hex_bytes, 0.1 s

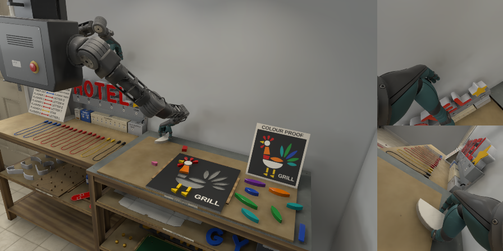R -101 704 1464, 0 100 1, -85 0 53, 30, tips 15 16 124, 16 77 125, 7 44 71, -10 40 63. L -442 256 1621, 0 100 0, -41 0 -91, 96, tips 15 12 123, 21 -106 124, 4 -106 125, -13 -107 122. Base. Camera 737, 3 38 92, 100 -7 0

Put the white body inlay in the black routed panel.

8087F279580080180ED958028147F08037F27FA8008007F4800800800800800800800800800000800800800800800800800800800800800800800800800
